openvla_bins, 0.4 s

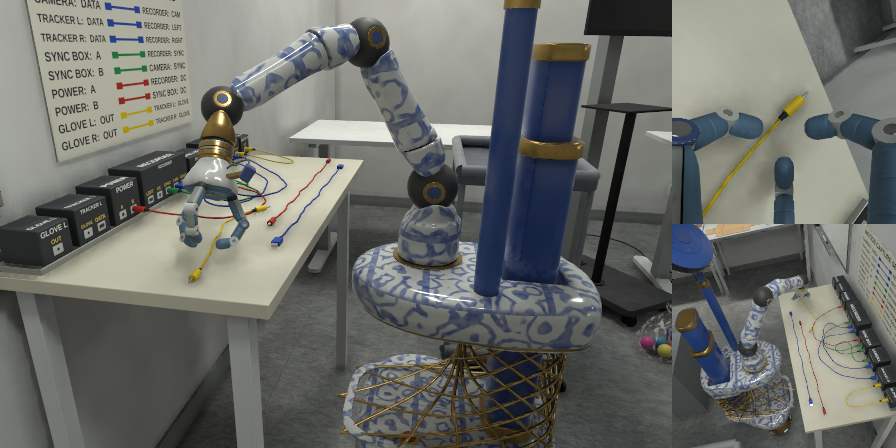R -221 36 807, -8 97 -23, -92 -16 -37, 40, tips 0 -28 133, 24 14 133, -24 14 133. Base. Camera 1156, 1 -94 -35

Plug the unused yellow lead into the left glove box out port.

126 143 120 128 121 125 51 128 133 128 124 126 128 132 126 128 128 128 128
